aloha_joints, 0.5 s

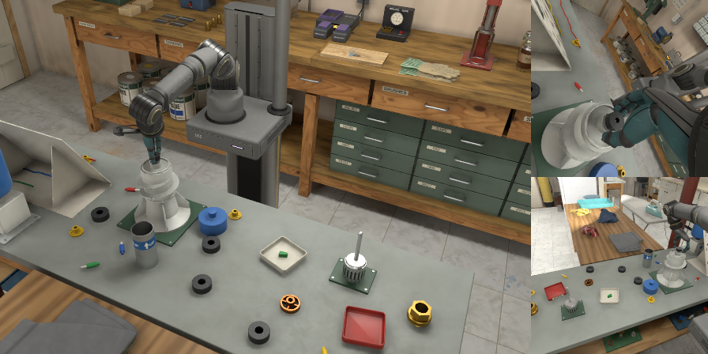R joints -27 50 -37 56 10 109 147, 502 24 231, 8 4 -100, -88 -47 -9, 38, tips 13 14 105, 20 65 105, 5 65 105. Torso joints 575. Base. Camera 1407 796 1014, -73 -34 -60, -44 90 2
[-0.466, 0.871, -0.637, 0.978, 0.181, 1.896, 2.565, 0.48, 0.013, 0.014, 0.105, 0.020, 0.065, 0.105, 0.005, 0.065, 0.105, 0.575, 0.000, 0.000, 0.000]

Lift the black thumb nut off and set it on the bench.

[-0.466, 0.870, -0.637, 0.978, 0.180, 1.895, 2.563, 0.28, 0.012, 0.022, 0.105, 0.020, 0.057, 0.105, 0.005, 0.056, 0.105, 0.575, 0.000, 0.000, 0.000]
